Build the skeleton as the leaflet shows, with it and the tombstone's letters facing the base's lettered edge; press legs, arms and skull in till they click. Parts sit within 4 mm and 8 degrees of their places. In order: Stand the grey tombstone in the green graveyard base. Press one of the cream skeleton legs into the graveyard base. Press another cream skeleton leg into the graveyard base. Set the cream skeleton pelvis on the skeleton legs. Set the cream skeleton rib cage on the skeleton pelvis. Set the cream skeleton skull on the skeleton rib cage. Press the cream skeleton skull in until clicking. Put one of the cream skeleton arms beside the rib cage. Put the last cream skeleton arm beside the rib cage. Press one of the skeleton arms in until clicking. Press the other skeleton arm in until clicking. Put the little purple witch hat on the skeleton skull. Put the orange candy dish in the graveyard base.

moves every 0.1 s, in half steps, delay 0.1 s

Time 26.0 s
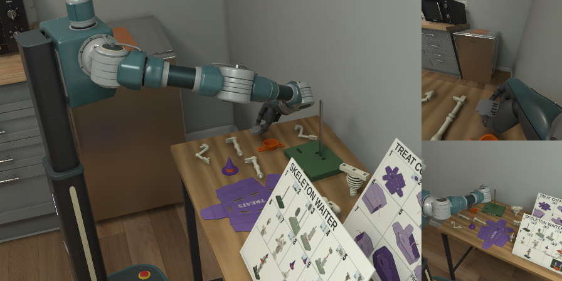C532 R515762693453588496480494598022t516520624i515569625m506545563r490542556l478542551e495684617

R513480476518496467500
R515480476518496467500
R515484476518496467500
R512488474518496467500
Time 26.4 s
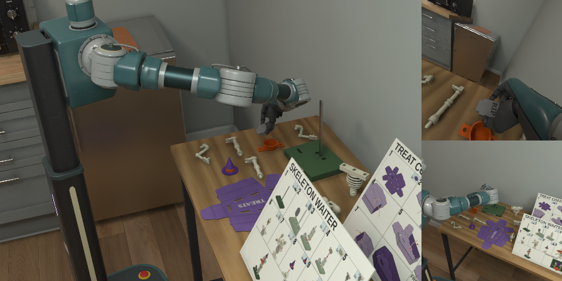C532 R519759688475597507475486596023t515519625i516569626m506545562r490543555l478542551e495680602

R513490476516498467500
R513492476515498466500
R513494478513498466500
R513498478513500466500
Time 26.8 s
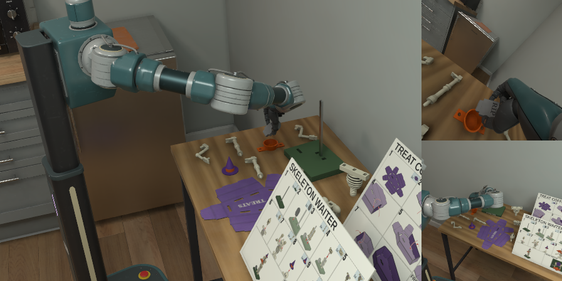C532 R524757683500598519469482593023t515519625i516569626m506545562r490543555l478542551e491679590

R515500480513500464500t502515497
R515502478513500464500
R513504478511500464500
R515502478511502464500
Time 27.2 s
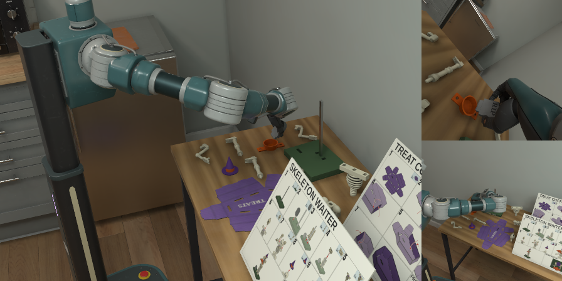C532 R529757679525593528465482592023t516519625i515569626m506545562r490543555l478542551e487680581

R517498475509502464500
R518496471507502463500
R520494469503500463500
R520492467501502464500
